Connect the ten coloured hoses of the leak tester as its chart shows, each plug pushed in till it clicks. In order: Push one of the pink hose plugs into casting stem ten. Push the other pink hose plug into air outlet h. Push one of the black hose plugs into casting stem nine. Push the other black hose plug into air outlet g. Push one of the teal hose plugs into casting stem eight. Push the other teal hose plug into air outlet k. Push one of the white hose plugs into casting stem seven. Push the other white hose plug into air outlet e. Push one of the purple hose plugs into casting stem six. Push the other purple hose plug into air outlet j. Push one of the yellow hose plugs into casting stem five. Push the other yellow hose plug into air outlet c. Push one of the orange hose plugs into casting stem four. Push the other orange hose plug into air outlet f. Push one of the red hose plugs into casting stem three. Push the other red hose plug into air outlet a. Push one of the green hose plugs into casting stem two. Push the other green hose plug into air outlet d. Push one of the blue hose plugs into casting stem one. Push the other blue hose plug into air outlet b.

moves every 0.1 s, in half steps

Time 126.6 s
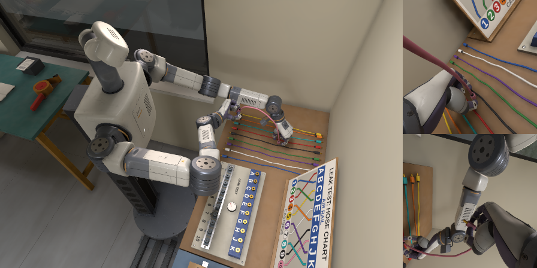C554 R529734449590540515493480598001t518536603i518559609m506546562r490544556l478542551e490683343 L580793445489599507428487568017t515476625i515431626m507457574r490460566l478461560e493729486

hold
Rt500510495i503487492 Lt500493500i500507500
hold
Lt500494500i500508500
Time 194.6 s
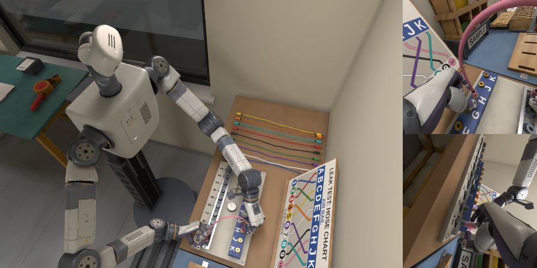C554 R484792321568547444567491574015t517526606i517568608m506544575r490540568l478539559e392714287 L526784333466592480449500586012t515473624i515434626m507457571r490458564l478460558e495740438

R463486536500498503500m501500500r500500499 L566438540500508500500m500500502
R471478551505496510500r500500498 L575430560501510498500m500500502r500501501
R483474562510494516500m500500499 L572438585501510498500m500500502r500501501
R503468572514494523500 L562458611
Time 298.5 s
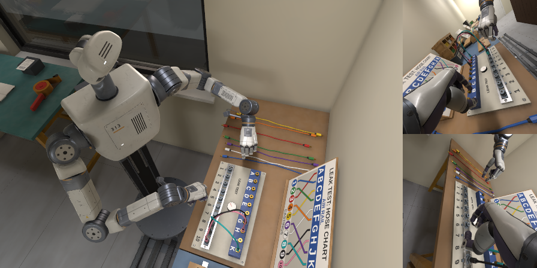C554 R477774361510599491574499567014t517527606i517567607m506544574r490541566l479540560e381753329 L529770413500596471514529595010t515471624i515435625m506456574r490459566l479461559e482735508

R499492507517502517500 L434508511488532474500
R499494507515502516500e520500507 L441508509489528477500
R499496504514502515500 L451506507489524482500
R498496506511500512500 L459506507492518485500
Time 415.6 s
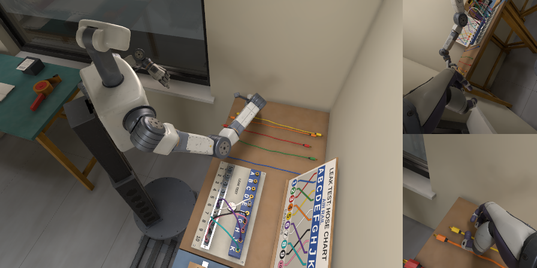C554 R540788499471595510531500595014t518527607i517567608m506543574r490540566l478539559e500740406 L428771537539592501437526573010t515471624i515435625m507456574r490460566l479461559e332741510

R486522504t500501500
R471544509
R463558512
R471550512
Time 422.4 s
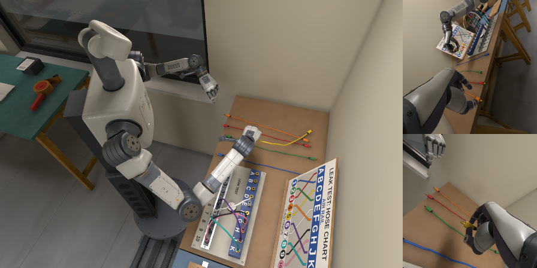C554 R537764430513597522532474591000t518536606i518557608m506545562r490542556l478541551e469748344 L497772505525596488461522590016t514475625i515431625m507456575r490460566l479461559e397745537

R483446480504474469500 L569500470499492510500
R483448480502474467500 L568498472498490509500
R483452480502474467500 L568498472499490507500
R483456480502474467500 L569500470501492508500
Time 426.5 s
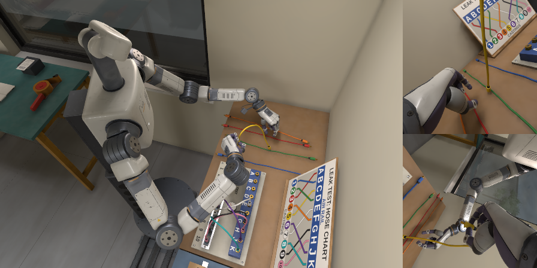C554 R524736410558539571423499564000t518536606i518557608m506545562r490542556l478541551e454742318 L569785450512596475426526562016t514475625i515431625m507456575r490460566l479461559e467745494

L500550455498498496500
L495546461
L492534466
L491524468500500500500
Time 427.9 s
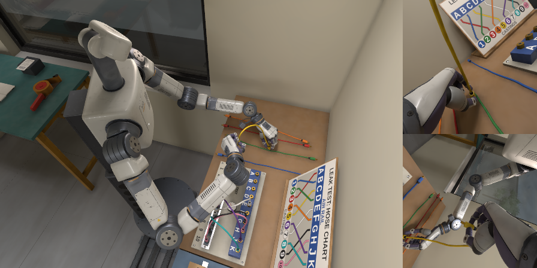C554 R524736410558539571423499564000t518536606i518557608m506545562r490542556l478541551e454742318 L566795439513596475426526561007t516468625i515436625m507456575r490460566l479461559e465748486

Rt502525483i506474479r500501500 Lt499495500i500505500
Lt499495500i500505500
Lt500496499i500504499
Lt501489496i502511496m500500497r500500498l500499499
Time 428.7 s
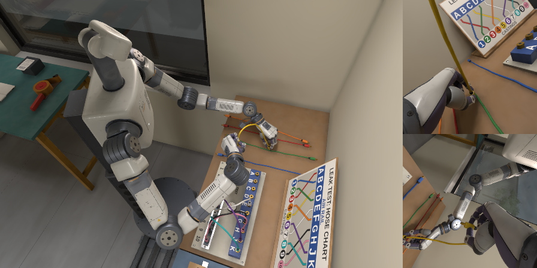C554 R524736410558539571423499564000t516536606i519557608m506545562r490543556l478541551e454742318 L566795439513596475426526561000t514463624i517440625m507456571r490460563l479461556e465748486

Lm500500497l501499498
Lm500500497r500500497l500500498
R499502502 L500496500
R495514512501510498500 L500474500t505480493m500500497r499499497l500500498
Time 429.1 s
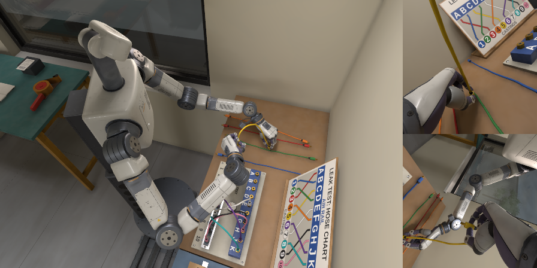C554 R524736410558539571423499564000t516536606i519557608m506545562r490543556l478541551e454742318 L566795439513596475426527561000t514463624i516440625m507456567r491460559l479461554e465748486

R489530525501520496500 L497448503
R480546541502532494500 L487418515499500504500m500500497l500499498e499496544
R475556553504540493500 L472404529498502511500e504484581
R471564560505546491500 L455404548494502519500m500499498r500499499l500499499e502476598
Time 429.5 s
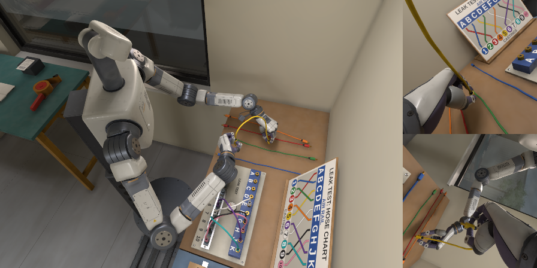C554 R521744416572536559436501577000t516536606i519557608m506545562r490543556l478541551e445747320 L564781441511596475425525561000t515463624i515440625m507456564r490459557l479460552e464747494

R471564563505546491500 L439420561492504527500e494480588
R473558558505544491500 L433442567489506530500
R476552551507540492500 L436460564489506530500r500499499l500499500
R481544542505534494500t506525482 L444474557492506527500
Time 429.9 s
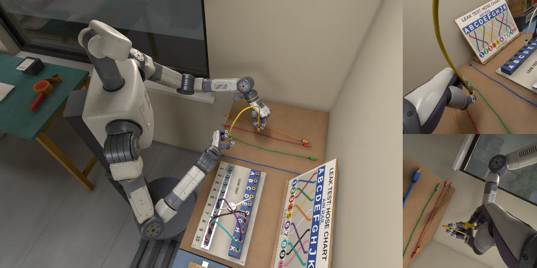C554 R517755427588530537461500592000t516536606i519557608m506545562r490543556l478541551e428759333 L551769453493595469423515562001t515463624i515440625m507455563r490458557l478459551e462744509

R487536533501526496500 L455480548494504522500
R491522519500516497500 L474488530497504513500
R496510507
hold
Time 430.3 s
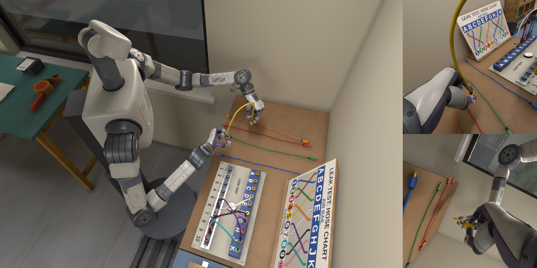C554 R515760431593527526473500596000t517536606i519557608m506545562r490543556l478541551e418763345 L544766460483593467424509564001t515463624i515440625m507455563r490457556l478458551e460743514

hold
L500500497499500502500
hold
L499500502
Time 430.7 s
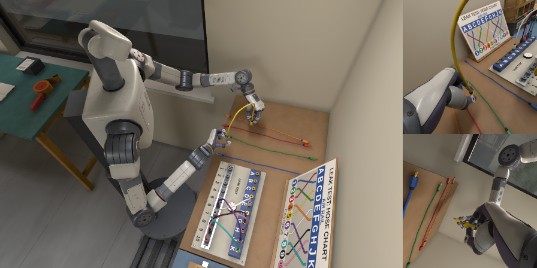C554 R515760431593527526473500596000t517536606i519557608m506545562r490543556l478541551e418763345 L544766459483592466424509564001t515463624i515440625m507455563r490457556l478458551e460743514

hold
hold
B500500499
B500500492
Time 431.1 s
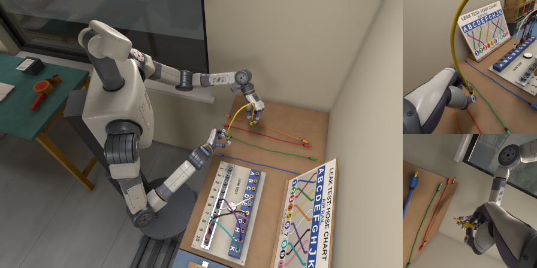C554 R515760431593527526473500596000t517536606i519557608m506545562r490543556l478541551e418763345 L544766459482592466424509564001t515463624i515440625m507455563r490457556l478458551e460743514

B500500479
B500500463
B500500449
B500500438
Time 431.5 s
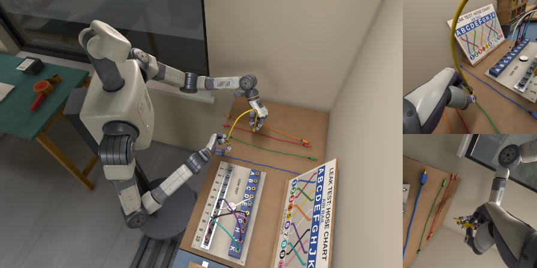C554 R515760423594527519480500598000t517536606i519557608m506545562r490543556l478541551e410763343 L547766449480592467428509569001t515463624i515440625m507455563r490457556l478458551e468743508

B500500430
B500500425
B500500422
B500500424
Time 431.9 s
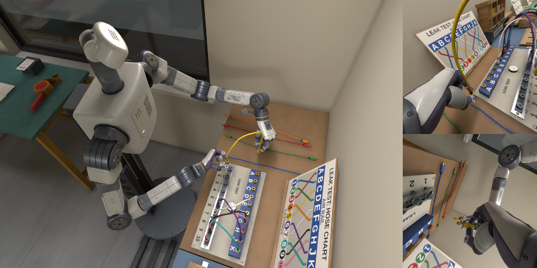C554 R512760395596528497503500600000t517536606i519557608m506545562r490543556l478541551e393763342 L548766414473592473446509584001t515463624i515440625m507455563r490457556l478458551e484743491

B500500429
B500500437
B500500446
B500500460
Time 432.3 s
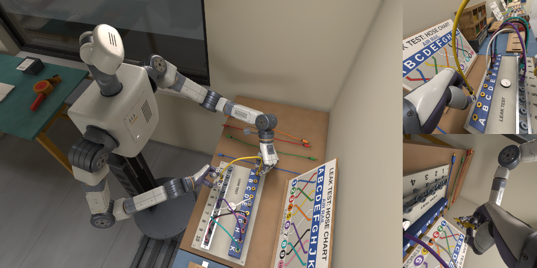C554 R505760375594527479522500598000t517536606i519557608m506545562r490543556l478541551e378763345 L544766386468592479463509593001t515463624i515440625m507455563r490457556l478458551e495743474

B500500474
B500500489
hold
hold
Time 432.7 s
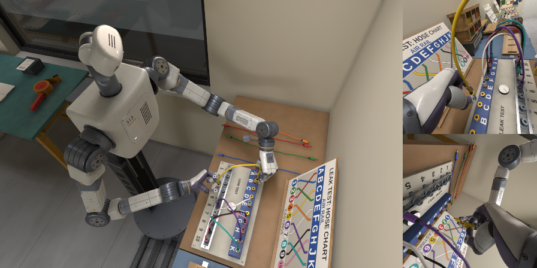C554 R502760370593527475526500596000t517536606i519557608m506545562r490543556l478541551e374763346 L542766379468593480467509594001t515463624i515440625m507455563r490457556l478458551e498743470

hold
hold
hold
R500518500500516500500 L494510495
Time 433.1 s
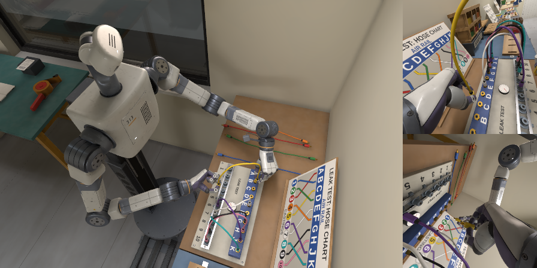C554 R502760370593527475526500596000t517536606i519557608m506545562r490543556l478541551e374763346 L542766379468592480467509594001t515463624i515440625m507455563r490457556l478458551e498743470

R500536503500530500500e479512599 L489520491500502500500
R500546506500540500500e475508628 L488528492
R500544503500540500500e482498636 L493528499500502500500
R500544503500538500500e489490642 L496528499
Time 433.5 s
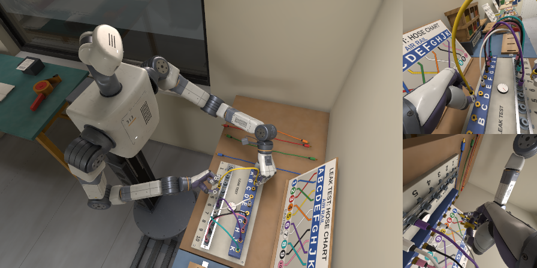C554 R502768369585527454547500588000t517536606i519557608m506545562r490543556l478541551e371765367 L540770378467592480468509594001t515463624i515440625m507455563r490457556l478458551e496745469

R499544502500536500500e495484626 L497524500
R502546501500530500500e502484595 L498522499
R503550500500522500500e507488562 L499520502
R506550500500512500500e507496525 L498518499
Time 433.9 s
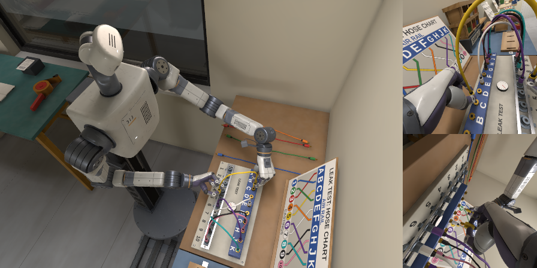C554 R502777369574527438564500577000t517536606i519557608m506545562r490543556l478541551e371762387 L540775378467592480468509594001t515463624i515440625m507455563r490457556l478458551e495746469

R504546498e505502497 L500514500
R503538497500502500500e503504484 L498512499
R503530497e503504484 L500510500
R503516500 L499506502
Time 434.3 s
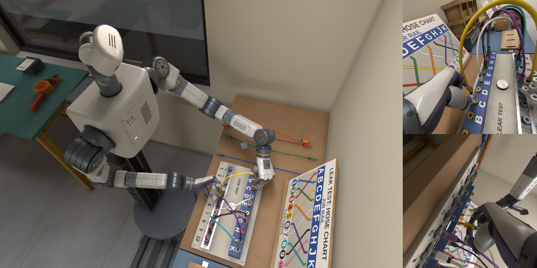C554 R503785368572527436566500575000t517536606i519557608m506545562r490543556l478541551e371762385 L540778378467592481469509595001t515463624i515440625m507455563r490457556l478458551e494747469

hold
hold
hold
Rt506525482i506475480
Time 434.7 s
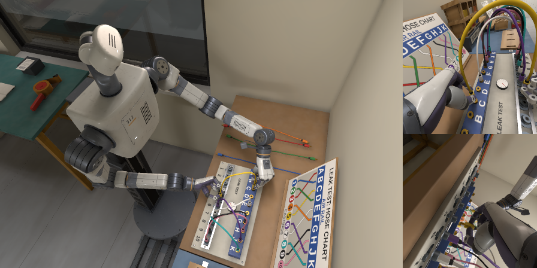C554 R503785369572527436566500575000t517536606i519557608m506545562r490543556l478541551e372763385 L540778378467592481468509594001t515463624i515440625m507455563r490457556l478458551e494747469

hold
hold
hold
hold
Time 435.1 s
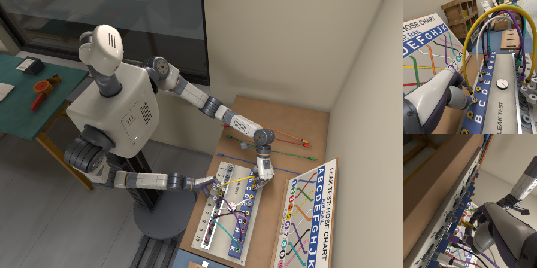C554 R503785368572527436566500575000t521535606i518557608m506545562r490543556l478541551e372763385 L540778378467592481468509594001t515463624i515440625m507455563r490457556l478458551e494747469

hold
hold
Lt505481493i504520492
R500502500499500502500 L500502500
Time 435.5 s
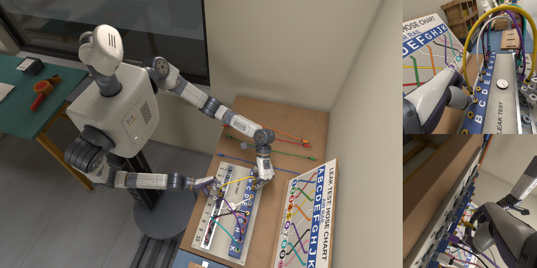C554 R503785368572527436566500575000t521536605i518557608m506545562r490543556l478541551e372763385 L540778378467592481468509594001t515463624i516440625m507455563r490457556l478458551e494747469

R500506500493500505500 L500506500500500503500
R500508500489500506500 L500510503499500504500
R500508500 L500510503499500504500
R501508498495500503500e501504493 L500508503
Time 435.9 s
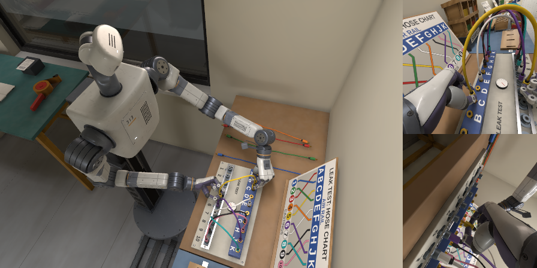C554 R503786368571526435566505575000t521536605i518557608m506545562r490543556l478541551e372762386 L540779378465592480468508594001t517463624i518440626m507455563r490457556l478458551e494747469

R500514500e502504489 L500510500
R500516500497500503500t501525483 L500510500
L500508500502500501500
R502506501
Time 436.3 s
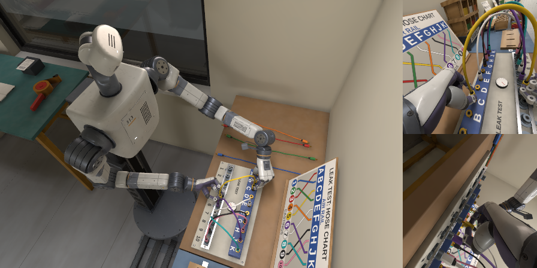C554 R503788368571526435566508575000t520536605i518557608m506545562r490543556l478541551e372763385 L539780378465592480468508594001t517463624i518440626m507455563r490457556l478458551e494747469

hold
hold
hold
hold
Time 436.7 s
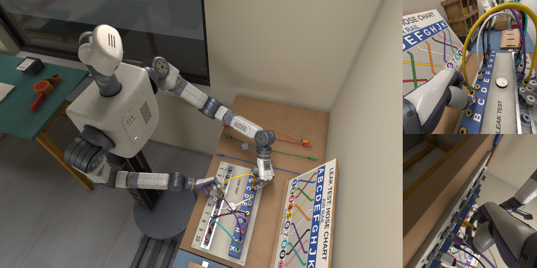C554 R503789368571526435566508575000t520536605i518557608m506545562r490543556l478541551e373763385 L540781379465591480468508594001t517463624i518440625m507455563r490457556l478458551e494747468

L500504500
hold
L501506498t505470486i504530485
L503508500502500504500t506463480i505536479
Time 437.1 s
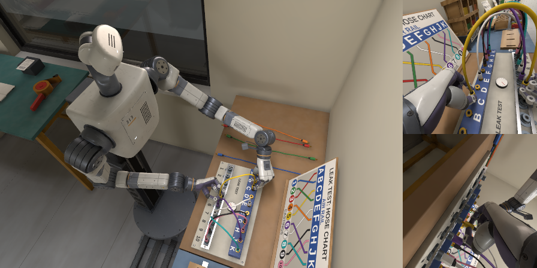C554 R503789368571526435566508575000t520536605i518557608m506545562r490543556l478541551e373763385 L540781378465591480468508594001t517463624i517440625m507455563r490457556l478458551e494747468

L503510500500500506500t506462479i506537478
L502506501i508537479
hold
hold
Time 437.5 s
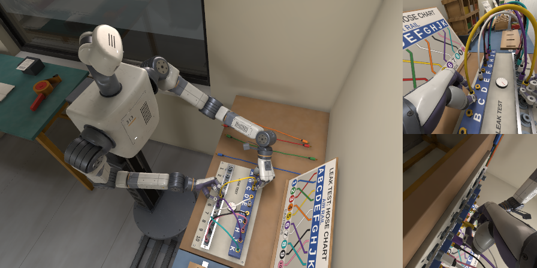C554 R503789368571526435566508575000t520536605i518557608m506545562r490543556l478541551e373763385 L540781379463591480468507594000t517462624i516440625m507455563r490457556l478458551e494747468

hold
hold
R500512497499500502500 L499510502
R497520495497500503500 L499516502
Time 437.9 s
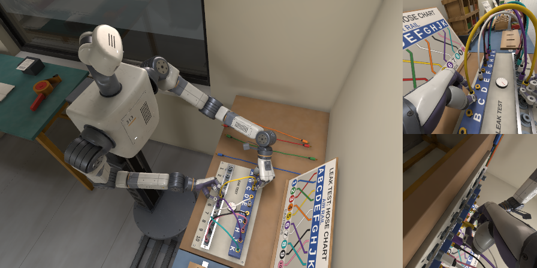C554 R503789368571526435566508575000t520536605i518557608m506545562r490543556l478541551e373763385 L540781379463591480468507594000t517462624i516440625m507455563r490457556l478458551e494747468

R497524492t501524484i506474479 L499522504
R496526489e497504482 L499526504t504464480
R496528489e497504479 L499528504
R495530488 L499532504
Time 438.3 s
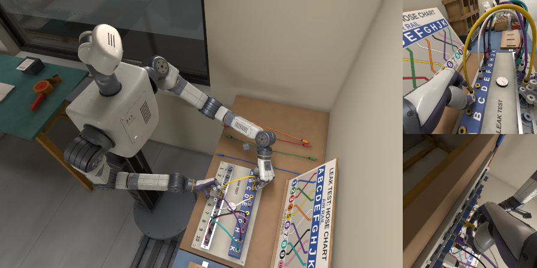C554 R503790368571525435566508575000t518536605i518558608m506545562r490543556l478541551e373763383 L540783379463590479468509594000t518461624i516440625m507455563r490457556l478458551e494747468

R493532486t503524483i506474480 L497532503
R495532485 L496532502t502464480
R496532483 L496532505
R496526483t505521486i507471479e497504479 L498524506
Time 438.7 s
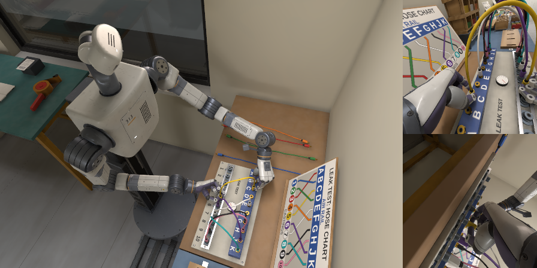C554 R503792367571525435566507575000t516539603i518560608m506545562r490543556l478541551e373763382 L540784379463590479468509594000t520460623i515438625m507455563r490457556l478458551e493747467

R495526485 L499524504
R492526488 L502524501
R492526491 L501522498
R495526493 L500520497
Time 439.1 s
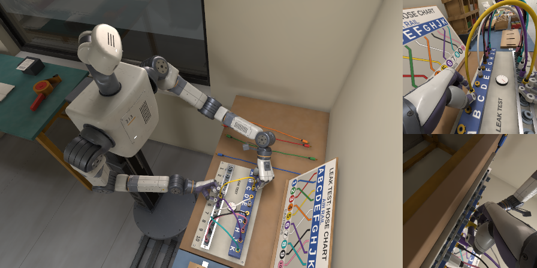C554 R503792367571525435566507575000t516539603i518561609m506545562r490543556l478541551e373764380 L540785380463590479468509594000t520459623i515437626m507455563r490457556l478458551e493747468

R498526493e498502490 L498516496
R499524492 L498514496
R501514496 L501510496
R501506498 L501506496
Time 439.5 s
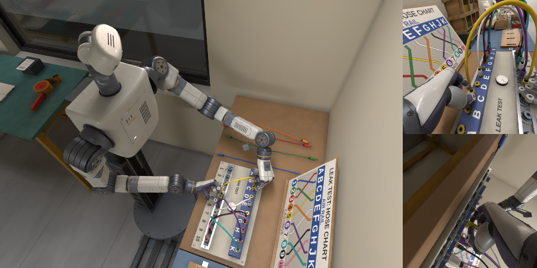C554 R503792367571526435566508575000t516539603i518560609m506545562r490543556l478541551e373764379 L540784379463591479468508594000t520459623i515437626m507455563r490457556l478458551e493747467

R500506500
hold
hold
R500504500t502512494i503483491 L500504497t500482492i504522492
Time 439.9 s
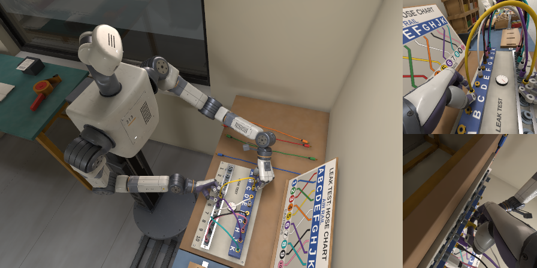C554 R503792368571526435566509575000t517538603i518560609m506545562r490543556l478541551e373764379 L540784379463591480468507594000t520459623i515438626m507455563r490457556l478458551e493747468

R500500500t500500499i500499500 L501500498t500501500i500501500
R498500499500500500500t500498500i500502500 Lt500502500i500498500
R500502497t500497500i499504499 Lt500504500i499496500
Rt500492502i499507498m500499503r500499502l500499501 Lt499508500i500495499m500500502r500501502l500501501
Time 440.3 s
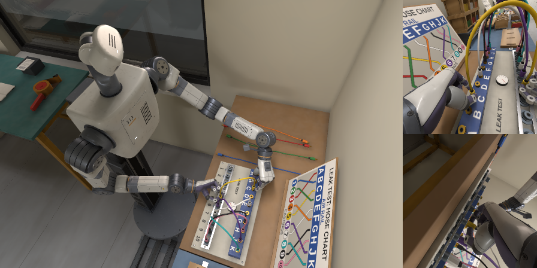C554 R503792368571526435566509575005t517535604i518563609m506545562r490543556l478541551e372764379 L540784379462591481468507594003t520463624i515434626m507455563r490457556l478458551e494747468

R499500502t500489503i499506498m500499506r500500504l501497503 L502498501t497509500m500501506r500503503l500500503
R484494515t500493502i499504499m500500507r500499504l501498505 L516490509t496507501i500501500m500501504r500502506l501502505
R468488530502500501500i499500500m500500506r500497504e468490512 L537476519i500503500m499500506r500501504l500501503
R458476545508498509500i500499500m500500505r500498504e463490499 L557456532500504497500m499500502r500500503l501502504
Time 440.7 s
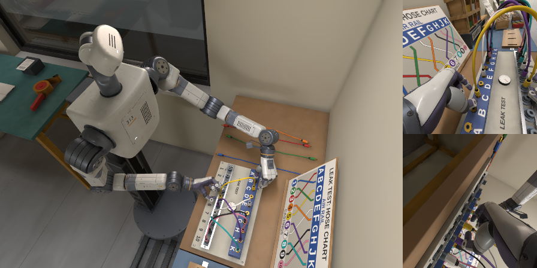C554 R499790371571527435566509575015t517526606i517568608m506544570r490540561l478539556e369763381 L545781382462591481468507594011t516471624i515434625m506456569r490460562l478460556e495746468

R461468551513496519500m500499504r500498504l500500502 L569440542500508494500t499500500m500500502r500500502
R476464543522496530500m500499503r500500502 L571434565500510494500m500500502r500500502l501501503
R491464535529494536500m500500502r500500502l500500502e533516441 L561442588500510494500r500500502
R500464530532494542500l501500502e563522422 L536460617499510492500m500500502r500500502
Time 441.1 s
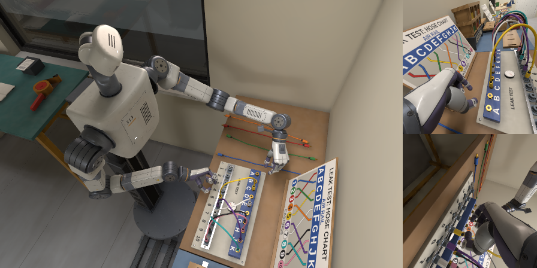C554 R494784380565550443561510579014t517526606i517567607m506543574r490540565l478539558e368764375 L557769396465592483475509596011t515471624i515435625m506456571r490460564l479461559e503738471

R500464530532492542500r500500502e581520417 L504478629498512487500m500500502r500500502l500500501
R502466528531494543500e594514423 L458494626494514479500
R500468527532494542500l500500501e600508428 L425500615491518471500m500500502
R502470525531494543500e605500435 L402506608491520465500
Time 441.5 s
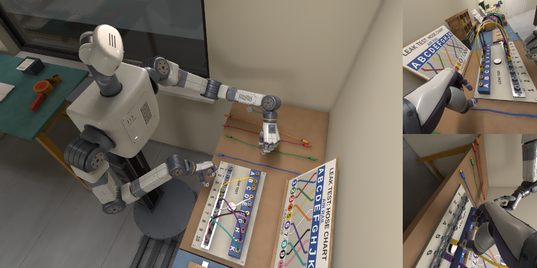C554 R493779386549577459555509583014t517527606i517567607m506544574r490540566l479539559e385767360 L549768419479596482486516598011t515471624i515435625m507456574r490460566l479461559e495740493

R502474525531492543500e604492440 L399508606489520464500
R504476525532492542500e600484444 L399510603489520464500
R504482525532494542500e593478446 L399510603489520464500
R504482525531494541500e587474449 L401510600491520465500
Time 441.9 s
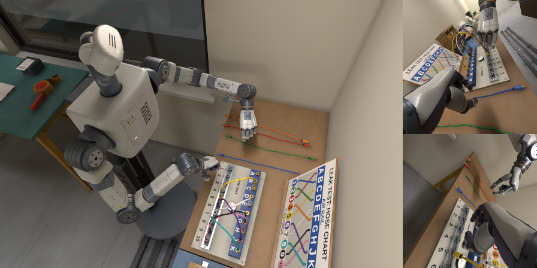C554 R493775392526594479548506587014t517527606i517567607m506544574r490540566l478539560e404764349 L530769440501597477504523597011t515471624i515435625m507456574r490460566l479461560e473741518

R504482522529494539500e579470452 L407510594491520468500e366482579
R504486520525494535500e566472462 L419510583491518471500
R504488517523496531500e553472470 L427510574491514474500
R505492515520496526500e542476473 L439508563493512478500
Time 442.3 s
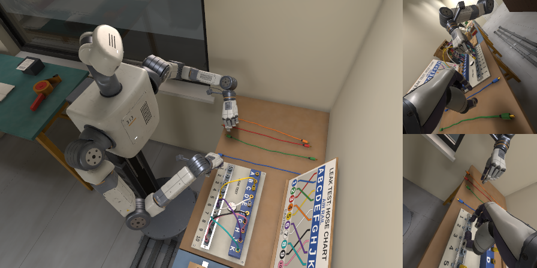C554 R492773396504600496544502590014t517527606i517567607m506544574r490540566l478539560e417759341 L515771455518594470520526594011t515471624i515435625m507456574r490460566l479461560e447738531

R502492513517498520500e534478474 L449506551496510483500
R502496507509498514500e520486483 L469504532498506490500
hold
R502500501502500501500
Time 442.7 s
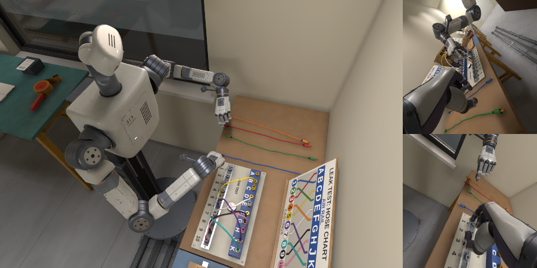C554 R492772398497600501543500590014t517527606i517567607m506544574r490540566l478539560e422756338 L510771460523592468525526593011t515471624i515435625m507456574r490460566l479461560e436736532

L503502500
R500500500
hold
B500500501
B500500506
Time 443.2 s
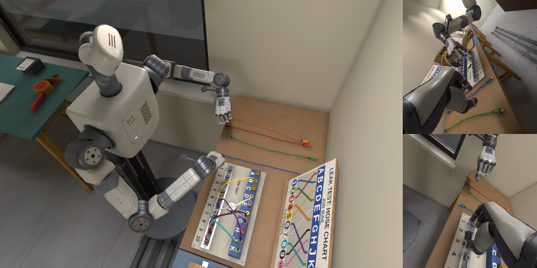C554 R492772398497600502543500590014t517527606i517567607m506544574r490540566l478539560e422756338 L510771461522592468525526593011t515471624i515435625m507456574r490460566l479461560e436736532

B500500516
B500500529
B500500540
B500500551
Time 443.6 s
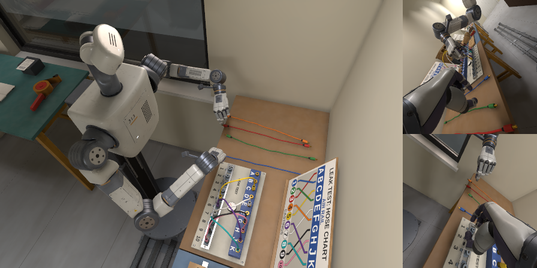C554 R494772403497600502538500593014t517527606i517567607m506544574r490540566l478539560e428756340 L508771467524592469520526594011t515471624i515435625m507456574r490460566l479461560e428736535

B500500560
B500500568
B500500575
B500500579
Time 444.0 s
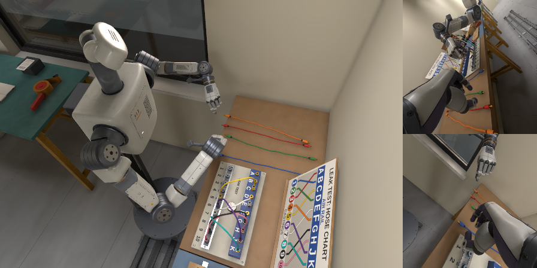C554 R496772423496600501518500598014t517527606i517567607m506544574r490540566l478539560e443756347 L497771488530592475500526596011t515471624i515435625m507456574r490460566l479461560e407737538

B500500582
B500500582
B500500580
B500500578
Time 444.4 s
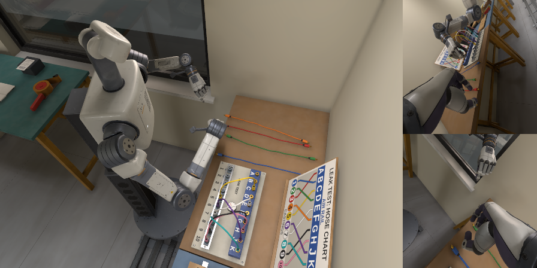C554 R493772446496600500495500600014t517527606i517567607m506544574r490540566l478539560e460756359 L479771509535592482477527594011t515471624i515435625m507456574r490460566l479461560e380737537

B500500574
B500500566
B500500558
B500500548
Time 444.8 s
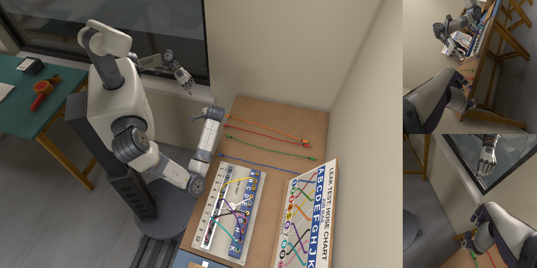C554 R487772464496600499475500597014t517527606i517567607m506544574r490540566l478539560e471756372 L461771523538592489460527588011t515471624i515435625m507456574r490460566l479461560e358737531

B500500537
B500500525
B500500514
hold
